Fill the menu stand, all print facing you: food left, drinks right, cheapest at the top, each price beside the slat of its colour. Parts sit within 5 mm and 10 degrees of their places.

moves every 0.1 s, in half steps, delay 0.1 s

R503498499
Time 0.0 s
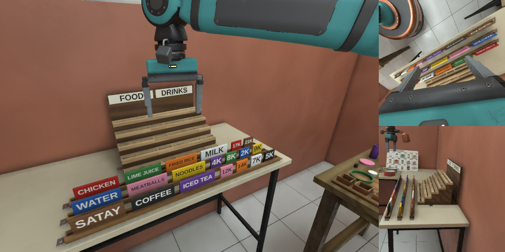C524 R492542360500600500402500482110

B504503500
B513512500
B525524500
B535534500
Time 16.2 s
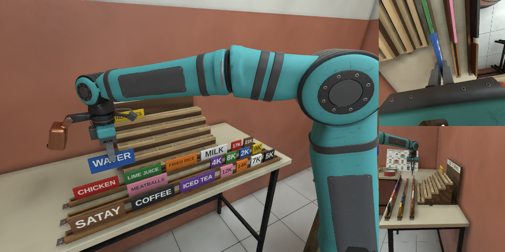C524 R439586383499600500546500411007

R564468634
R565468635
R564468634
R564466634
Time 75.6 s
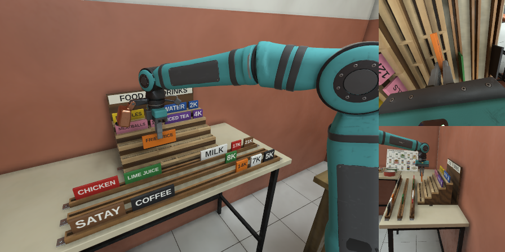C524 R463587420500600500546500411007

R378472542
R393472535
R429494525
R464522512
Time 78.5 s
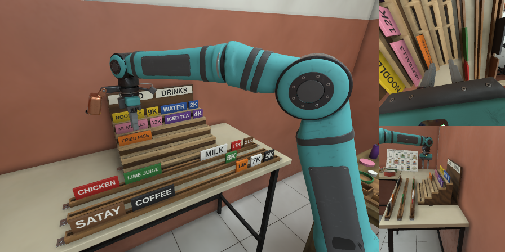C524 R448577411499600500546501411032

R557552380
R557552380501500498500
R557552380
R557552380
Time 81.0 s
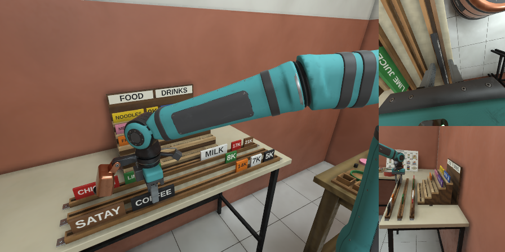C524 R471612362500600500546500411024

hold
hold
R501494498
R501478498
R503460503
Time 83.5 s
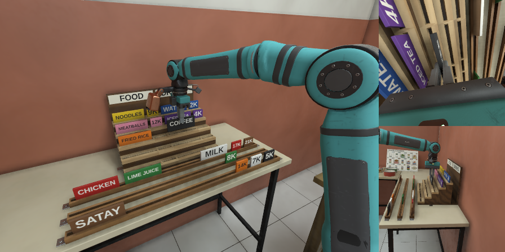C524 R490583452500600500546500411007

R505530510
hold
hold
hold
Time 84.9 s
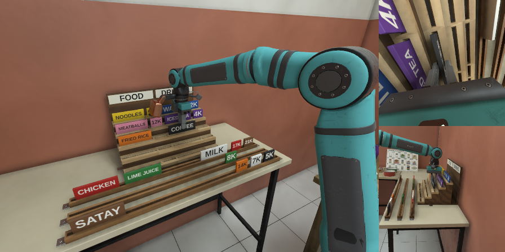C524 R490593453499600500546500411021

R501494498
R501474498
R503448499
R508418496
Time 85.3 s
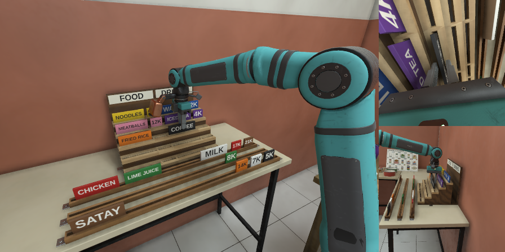C524 R490591453500600500546500411021

R519402494500500500511
R547404483
R579422470
R611458460
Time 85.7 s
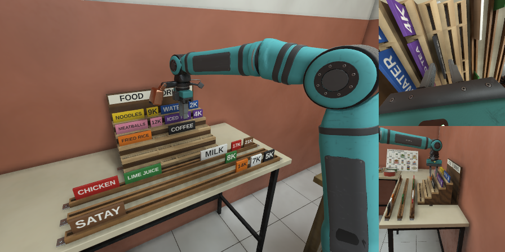C524 R494577452500600500546500411032

R628496453
R633524451
R633536451
R633540451
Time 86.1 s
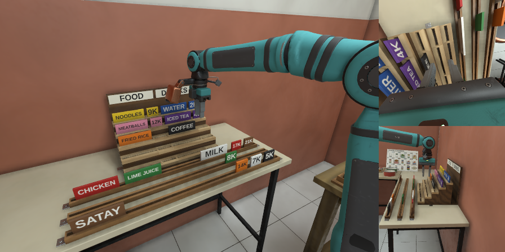C524 R516577444499600500546500411032

R635540452
R633542451
R633540451
R633542451
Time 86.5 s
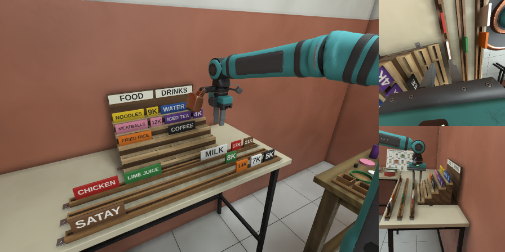C524 R535583438499600500546500411032

R633540451
R633542451
R633540451
R633540451
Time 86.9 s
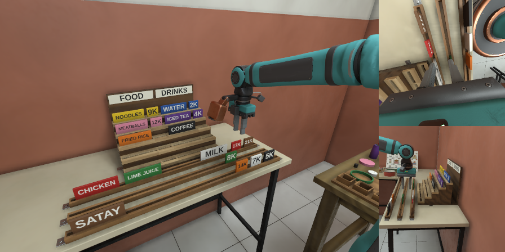C524 R558591429499600500546500411032

R633538451
R628532453
R616526457
R579532470
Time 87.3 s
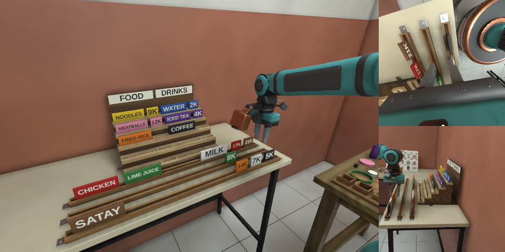C524 R579597422499600500546500411032

R544542484
R515538495
hold
hold
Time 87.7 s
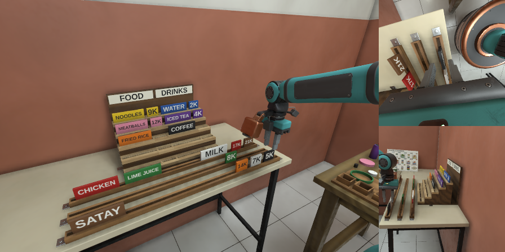C524 R585603420500600500546500411032

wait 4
R499498497
hold
hold
R498526499
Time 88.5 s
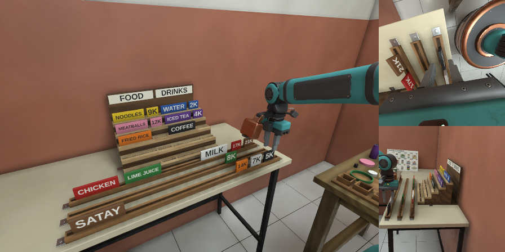C524 R584603420500600500546500411032

R498550499503500499500
R498558499
R500544500
R501522498
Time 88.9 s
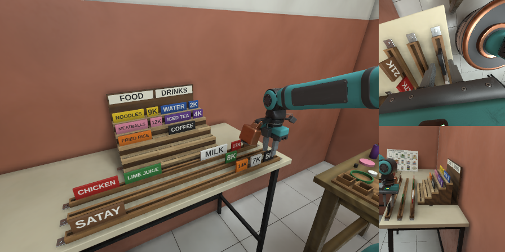C524 R584611420500600501546500411032

hold
hold
R501500498500500500468
hold
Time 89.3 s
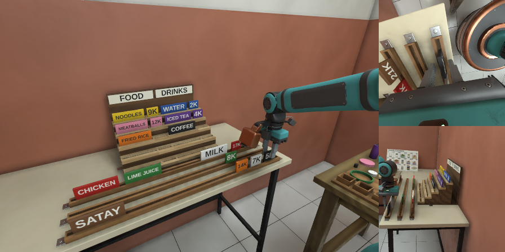C524 R584612420500600501546500411024

hold
hold
R501494498
R501478498
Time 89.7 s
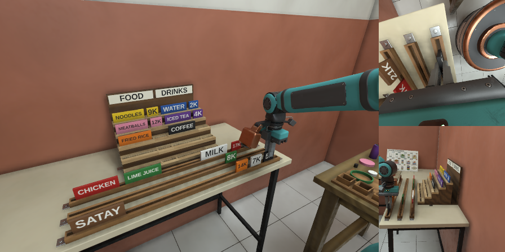C524 R584612420500600501546500411007

R496460500
R474448514
R447446534
R419452553
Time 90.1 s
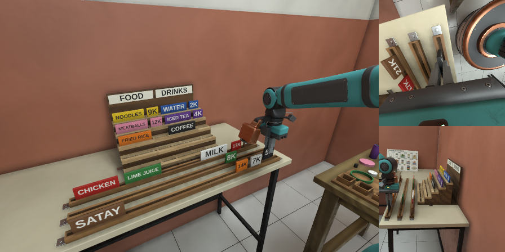C524 R581606422500600501546501411007

R400456568
R390458573
R385460575
R385462575
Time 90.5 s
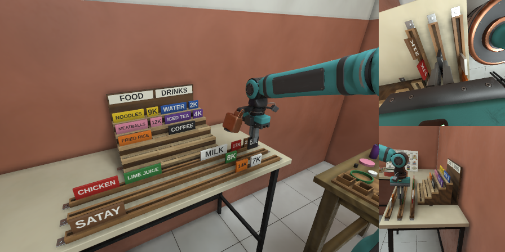C524 R567600432501600500546500411007

R384462577
R384462577499500502500
R385462575
R385462575
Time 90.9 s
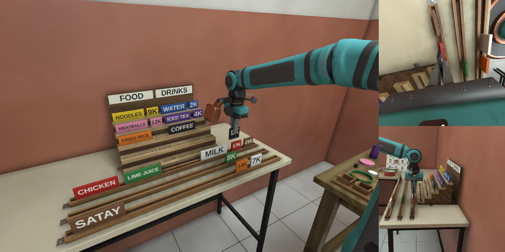C524 R546593446501600500546500411007

R387462576
R387460576
R387458576
R396456568
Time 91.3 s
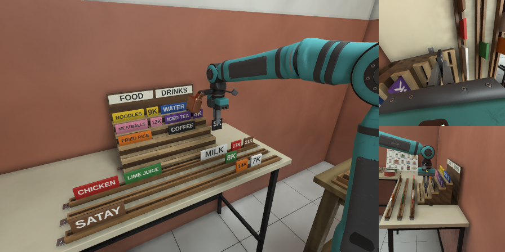C524 R527587458501600500546499411007

R410460559
R441488538
R470518519
R492528505
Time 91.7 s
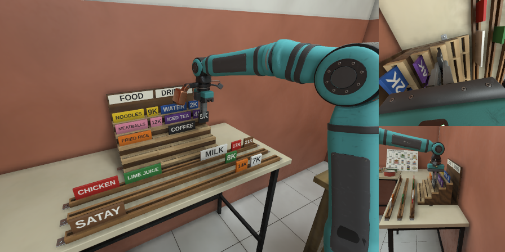C524 R515584466500600500546500411007

R500520500
R503506499
hold
hold
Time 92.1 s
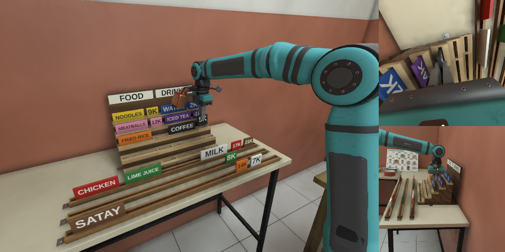C524 R515587466500600500546500411007

hold
hold
hold
R504496500
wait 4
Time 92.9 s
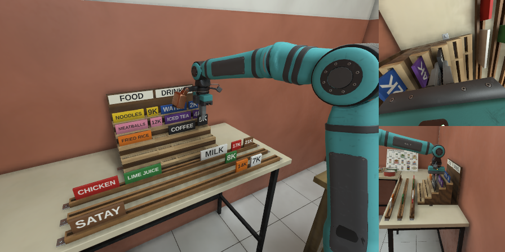C524 R515587466500600500546500411007

R501504498
R501512496
R501522496501500503500
R503528497
R503524499
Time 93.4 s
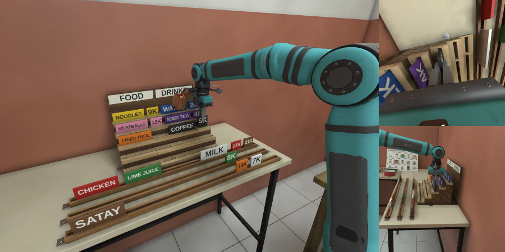C524 R515589466500600500546500411007

R503516499500500500514
R501508498
R501502498
hold
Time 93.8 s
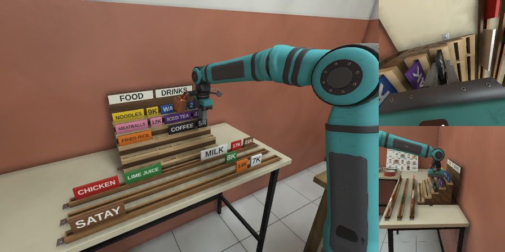C524 R515593466500600500546500411021

R503494499
R503472499
R503448499
R505420493
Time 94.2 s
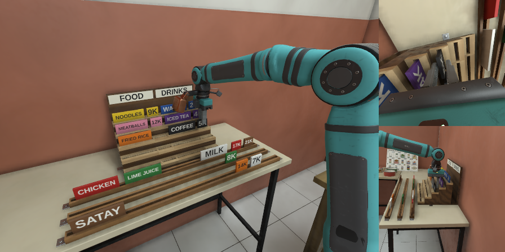C524 R515590466500600500546500411021

R510406484500500500511
R527410457
R541430428
R556468401
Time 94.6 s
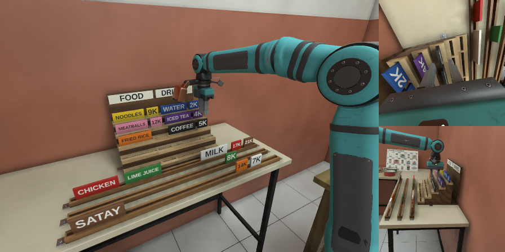C524 R517578463500600500546500411032

R562506389
R566536386
R567550386
R567554386
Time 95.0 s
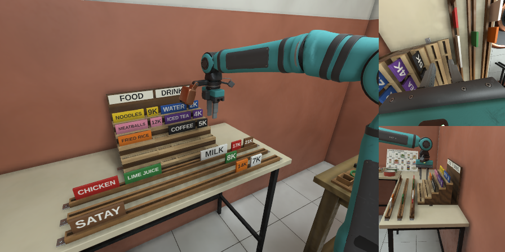C524 R528580443500600500546501411032

R566554384
R566554384
R566552384
R566552384
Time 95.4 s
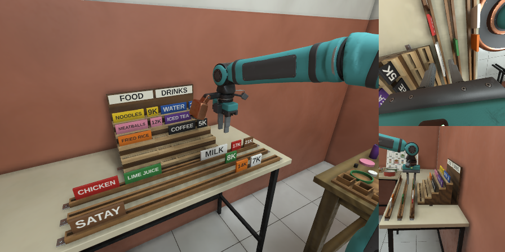C524 R537588428500600500546501411032

R564550385
R562544391
R556538401
R541540430
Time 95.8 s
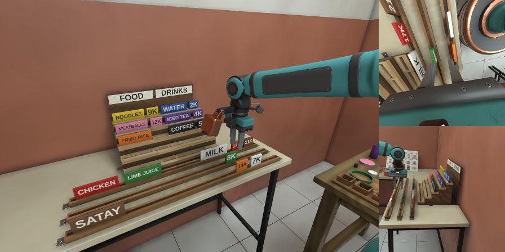C524 R548596408500600501546501411032

R521546461
R507540486
hold
hold
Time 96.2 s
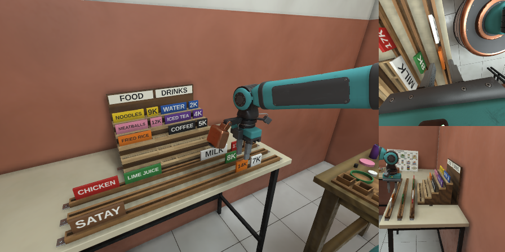C524 R551603403500600500546500411032

hold
hold
hold
hold
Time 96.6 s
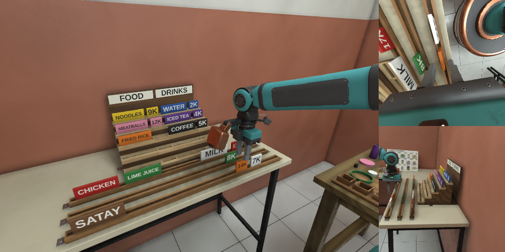C524 R551603403500600500546500411032

hold
R499498497
hold
hold
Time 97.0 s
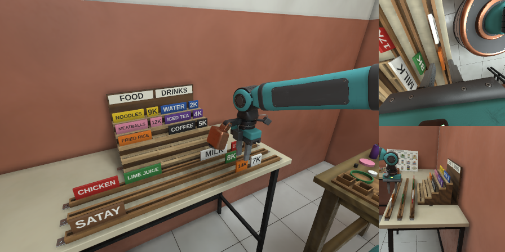C524 R551603403500600500546500411032

hold
hold
hold
hold
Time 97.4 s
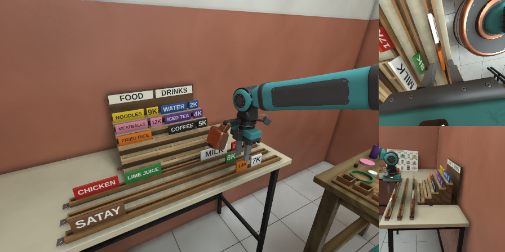C524 R551603403500600500546500411032

R500526500
R502550501
R502558501
R503544499
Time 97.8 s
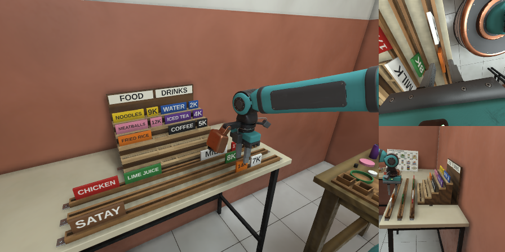C524 R551609403500600500546500411032

R501522498
hold
hold
R501498498501500498468
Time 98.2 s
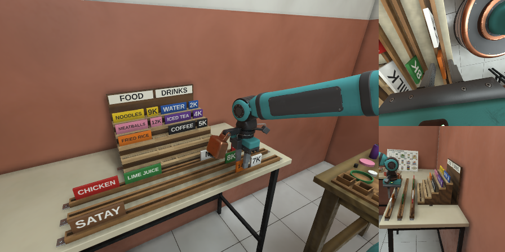C524 R551612403500600500546500411032

hold
hold
hold
R501496498
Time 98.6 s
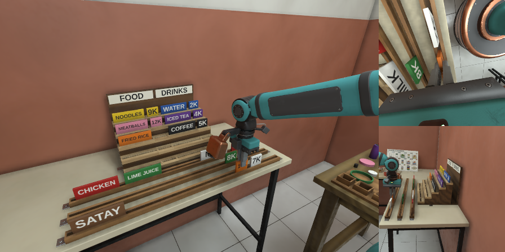C524 R551612403501600500546500411007

R501478498
R498458499
R483434506
R462420516
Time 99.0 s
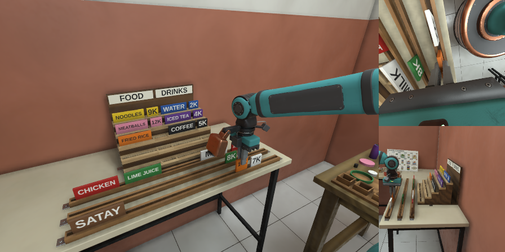C524 R551607403501600500546500411007

R427422531
R399432544
R376446553
R368456558
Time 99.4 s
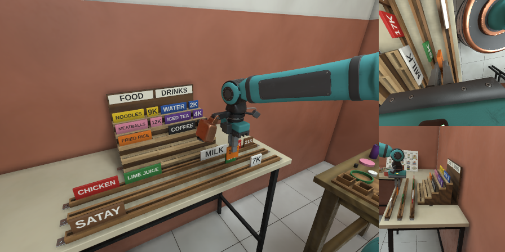C524 R537596409501600500546500411007

R365460559
R365462559
R366464557
R366464557501500503500
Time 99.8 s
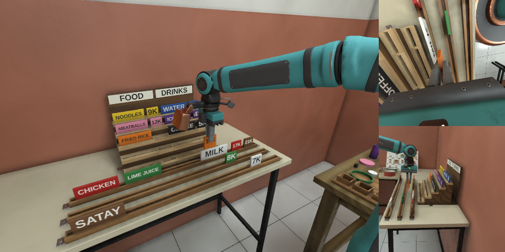C524 R515590419501600500546500411007

R364464557
R365464559
R365464559
R367464560
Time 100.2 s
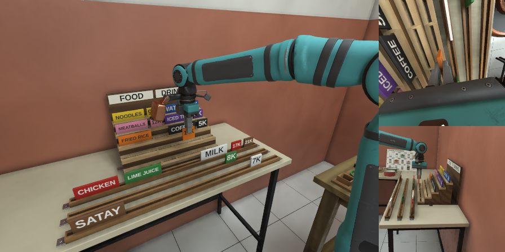C524 R493584428501600500546500411007

R368458558
R373448556
R392432545
R417428535
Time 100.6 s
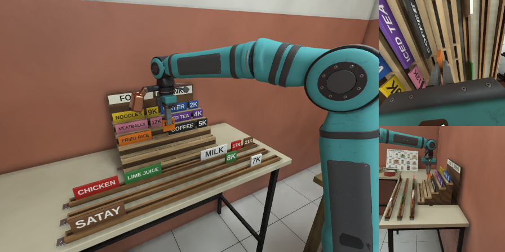C524 R472577437501600500546500411007

R451480523
R477548511
R495592502
R503590499
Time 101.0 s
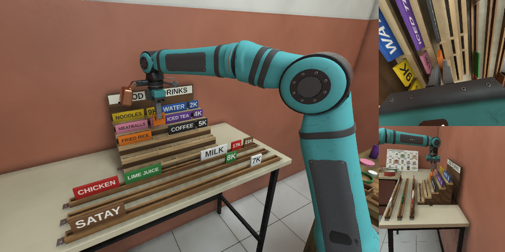C524 R465580440500600500546500411007

R505556498
hold
hold
hold
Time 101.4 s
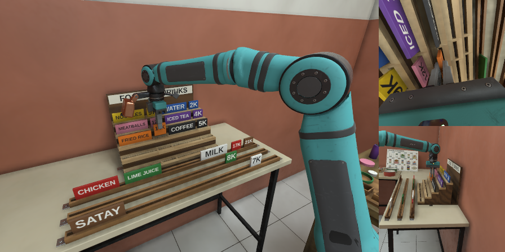C524 R465587440500600501546500411007

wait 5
R503502497499498502500
R503510497
R503520497
R503528499
R503524499
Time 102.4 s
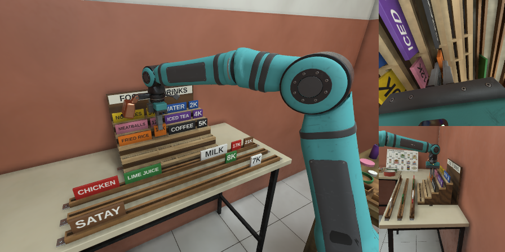C524 R466589440499600500547500412007

R503518499500500500514
hold
hold
hold
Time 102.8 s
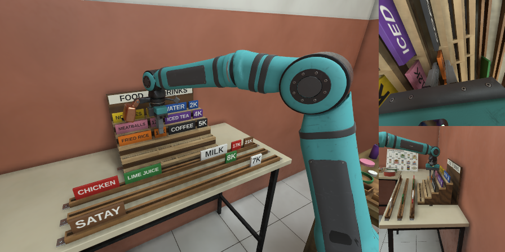C524 R466593440500600500547500412021

R501492498
R501472498
R501448498
R500420494
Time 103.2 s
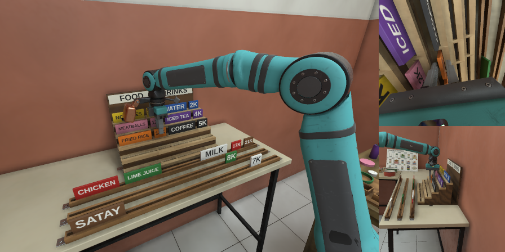C524 R466591440500600500547500412021

R495406485500500500511
R478410462
R460426436
R443462413
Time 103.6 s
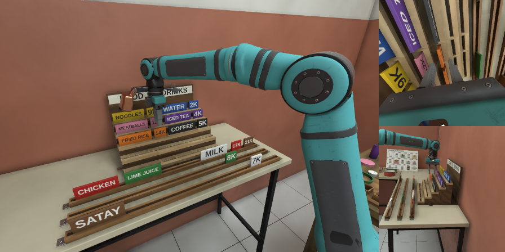C524 R464577437500600500547500412032

R435498399
R431526393
R429542393
R429546393
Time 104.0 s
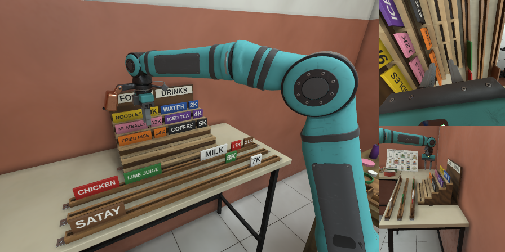C524 R453577422500600500547500412032

R429548393
R429546393
R429546391
R431546392
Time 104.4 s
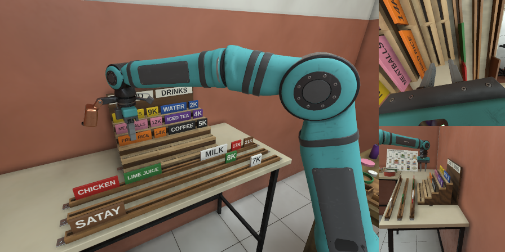C524 R441585405500600500547500412032

R429546393
R429546393
R429544393
R434536397
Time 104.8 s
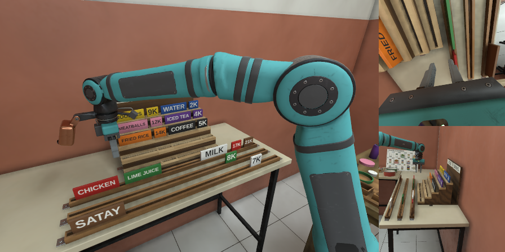C524 R430593388500600500547500412032

R442530408
R460536436
R479544465
R494536487
